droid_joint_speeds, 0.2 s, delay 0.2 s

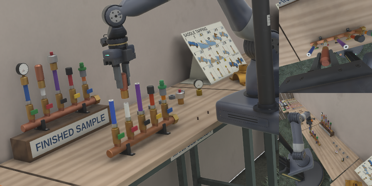R joints -66 38 69 0 73 51, 265 472 236, -1 0 -100, 25 -97 0, 27. Torso joints 507. Base. Camera -971 1297 562, 79 -57 -24, -60 -79 -13

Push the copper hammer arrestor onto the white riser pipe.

[0.00, 0.04, 0.04, 0.00, -0.08, 0.00, 0.99, 0.000, 0.000, 0.000, 0.00]
